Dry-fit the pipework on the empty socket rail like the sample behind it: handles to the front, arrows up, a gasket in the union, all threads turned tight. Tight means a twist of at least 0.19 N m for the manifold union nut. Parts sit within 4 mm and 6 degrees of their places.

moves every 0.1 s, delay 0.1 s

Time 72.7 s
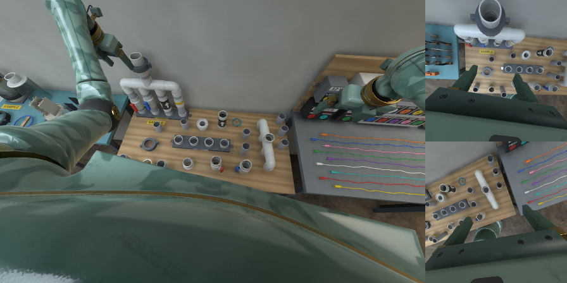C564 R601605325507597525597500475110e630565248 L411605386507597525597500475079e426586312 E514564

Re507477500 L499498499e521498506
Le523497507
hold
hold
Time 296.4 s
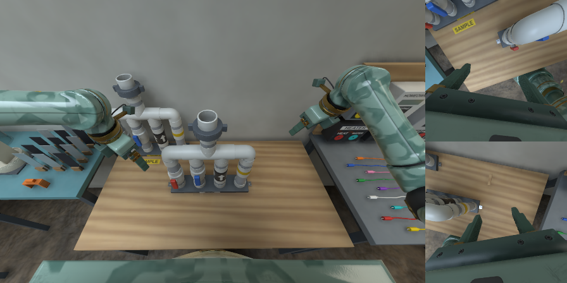C550 R581602348488596525590500543066e615580276 L436608323505600508588500452107e378527279 E500550

L479518538504457500500
L480517537504460500500
L481515535504463501500
L485511527504471501500
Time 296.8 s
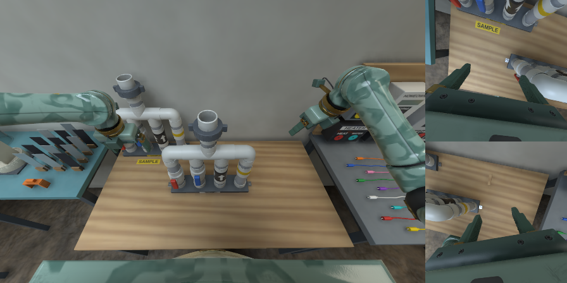C550 R581602348488596525590500543066e615580276 L426616338498599514599500512107e381532284 E500550

L490507519503480501500
L495503510502490500500
hold
hold
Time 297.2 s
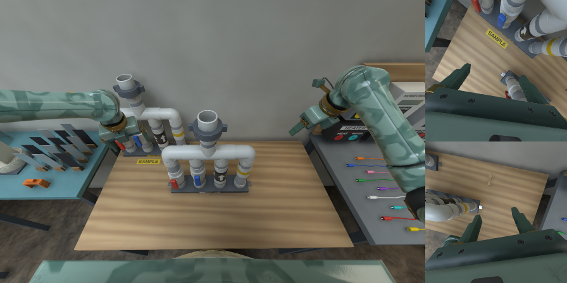C550 R581602348488596525590500543066e615580276 L421620347492598516591500542107e385534288 E500550

hold
hold
hold
L501499499
hold
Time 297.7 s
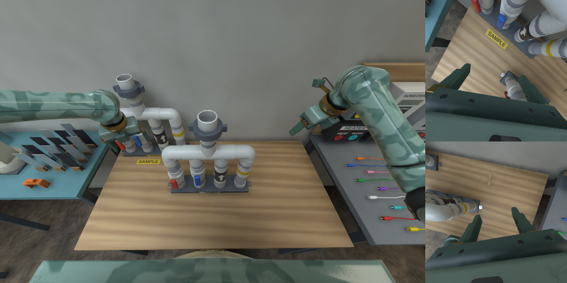C550 R581602348488596525590500543066e615580276 L421620347493598516591500542107e385534288 E500550

hold
hold
hold
hold
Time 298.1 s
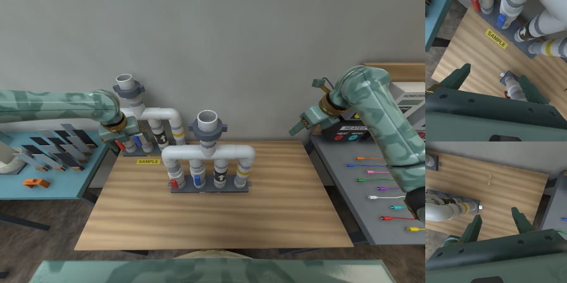C550 R581602348488596525590500543066e615580276 L421619347493598516591500542107e385534288 E500550

hold
hold
hold
hold
